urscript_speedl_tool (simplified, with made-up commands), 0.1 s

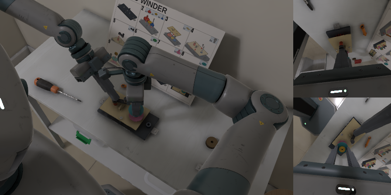R -15 748 433, 0 100 0, -1 0 100, 36. L -90 766 482, 51 76 -40, 61 0 79, 0. Base. Camera 850, 2 85 53, 100 -3 0

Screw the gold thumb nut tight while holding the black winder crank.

right: speedl(in_tool([0.008, -0.006, -0.005, -0.03, -0.03, -2.01]), a=5)
right: rq_move(184)
left: speedl(in_tool([0.000, 0.000, 0.000, 0.00, 0.00, 0.00]), a=5)
left: rq_move(255)
set_base([0.000, 0.000, 0.00])
